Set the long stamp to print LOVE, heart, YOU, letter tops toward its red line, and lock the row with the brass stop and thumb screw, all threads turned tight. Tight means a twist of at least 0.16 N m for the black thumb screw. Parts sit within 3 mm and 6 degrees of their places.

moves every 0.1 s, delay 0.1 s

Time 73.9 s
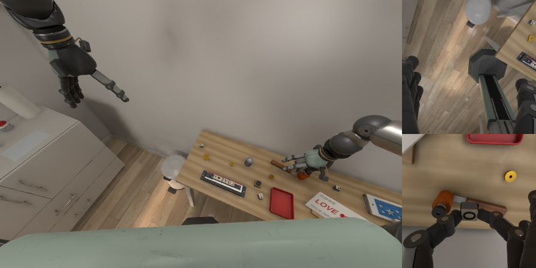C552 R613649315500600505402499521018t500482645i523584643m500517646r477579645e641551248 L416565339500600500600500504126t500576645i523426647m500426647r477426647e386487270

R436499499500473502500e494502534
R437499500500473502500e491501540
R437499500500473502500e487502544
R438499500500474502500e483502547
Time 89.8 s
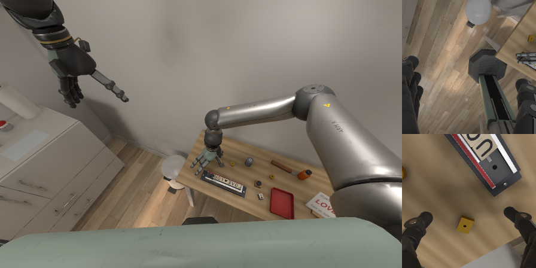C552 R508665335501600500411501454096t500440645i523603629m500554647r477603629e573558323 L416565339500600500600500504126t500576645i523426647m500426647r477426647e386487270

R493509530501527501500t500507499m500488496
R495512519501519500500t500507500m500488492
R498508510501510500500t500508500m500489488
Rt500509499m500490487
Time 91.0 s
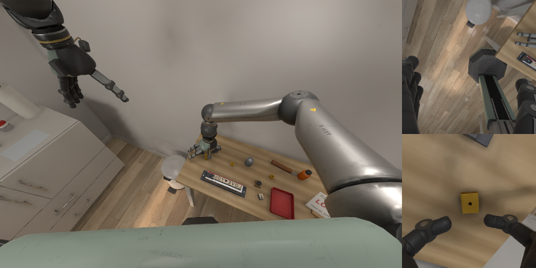C552 R505669347500600500401500489038t500470629i523603629m500526631r477603629e567563324 L416565339500600500600500504126t500576645i523426647m500426647r477426647e386487269

Rt500497500i500500499m500501500r500500499
Rt500502498i500501499r500501499
Rt500504497
hold
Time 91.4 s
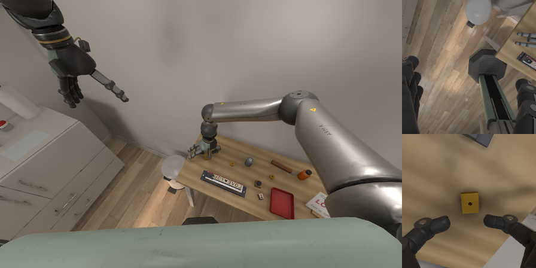C552 R505669347500600500401500489040t500468630i523603629m500526630r477603628e567563324 L416565339500600500600500504126t500576645i523426647m500426647r477426647e386487269

Rt500502499
Rt500503500
hold
Rt500502500
R500500499
R499508498i500499501m500499500r500499501
R498520496t500502499i500497503m500495499r500497503
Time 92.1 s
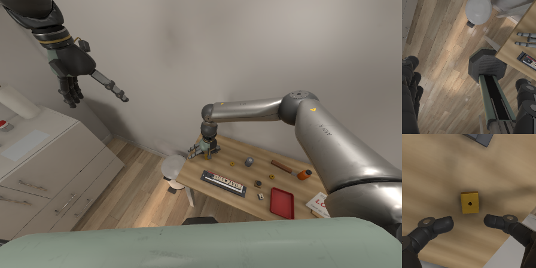C552 R505669347500600500401500489036t500472629i523603629m500526631r477603629e566563324 L416565339500600500600500504126t500576645i523426647m500426647r477426647e386487269

R499522495500501500500t500501500i500499500m500499500r500500501
R500515497t500502499i500499501m500497499r500499501
R501508499t500501500i500501499m500502500r500501499
R500505499i500503497
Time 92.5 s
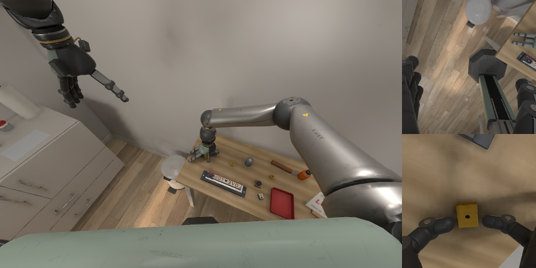C552 R504677346500600500400500490033t500473629i523600631m500524630r477602630e564569323 L416565339500600500600500504126t500576645i523426647m500426647r477426647e386487269

R500503499
hold
Ri500503497
hold
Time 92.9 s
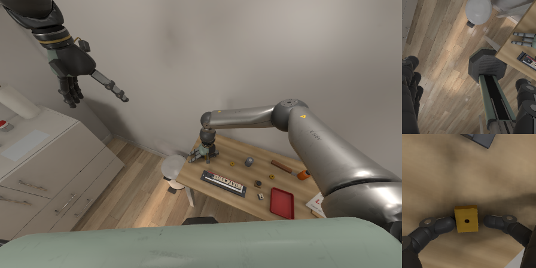C552 R504679346500600500400500490034t500473629i523600631m500525630r477601631e564570323 L416565339500600500600500504126t500576645i523426647m500426647r477426647e386487269

Ri500502498
Rt500504500m500497500
Rt500507500m500493500
Rt500510500m500490500
Rt500499500m500500501
R501499499t500500499i500501499m500498499r500499500
Ri500498502m500497497r500496503
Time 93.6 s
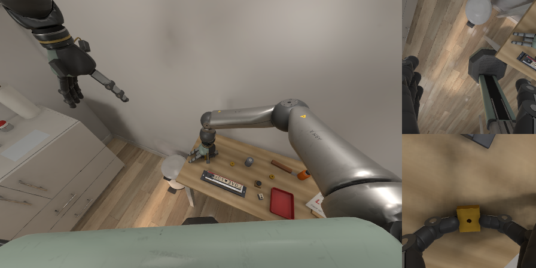C552 R504679346500600500400500490023t500479629i523599632m500520631r477601631e564570323 L416565339500600500600500504126t500576645i523426647m500426647r477426647e386487270

R501499499t500503499i500495504m500495498r500494505
R501498499t500503499i500495504r500496503
R502491498500498501500i500495504r500497502
R502482495500496501500t500503499m500497499r500497502
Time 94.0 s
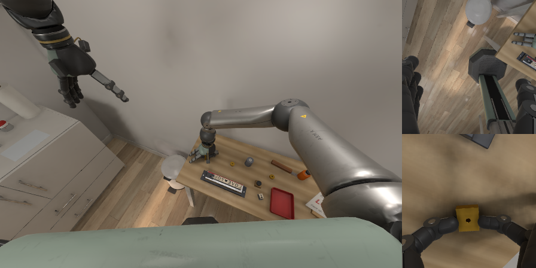C552 R504679346500600500400500490022t500478628i523596635m500518629r477595636e564569323 L416565339500600500600500504126t500576645i523426647m500426647r477426647e386487270

R502474485500487502500t500503499i500497502m500496499
R503468472499473503500e520477501
R505473463498465504500t500504499e520477500
R505485460497462505500i500498501e516484499
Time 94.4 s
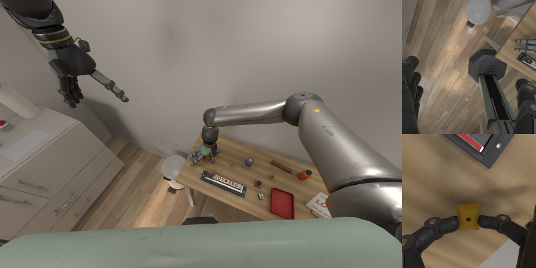C552 R505668339497600499405497468021t500479629i523591638m500518630r477588640e571562323 L416565339500600500600500504126t500576645i523426647m500426647r477426647e386487269

R505495459496461504500i500497502m500495498
R505500460495461503500t500504498r500503498
R504504467495467503500i500497502
R503509475496476502500
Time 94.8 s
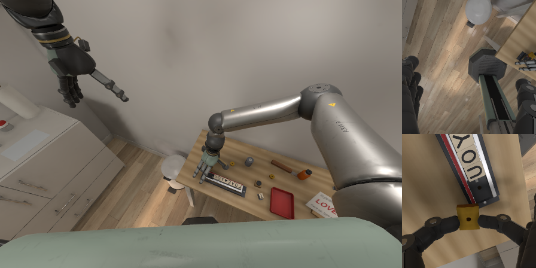C552 R507665322493599491439489421021t500479629i523589640m500518630r477588641e576557323 L416564339500600500600500504126t500576645i523426647m500426647r477426647e386487270

R502508485498486501500
R501503493
hold
hold
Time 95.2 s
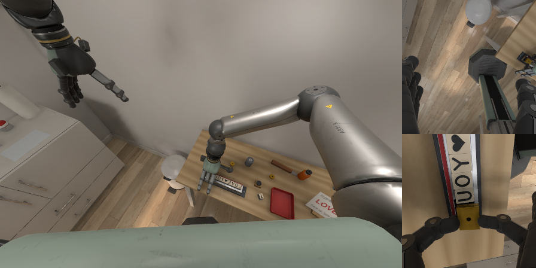C552 R507668315494599486461485409021t500479629i523587641m500518630r477590639e576559323 L416565339500600500600500504126t500576645i523426647m500426647r477426647e386487270

R501499500499500500500
R501502501497500503500
R501506502495500505500
R501506501496501503500
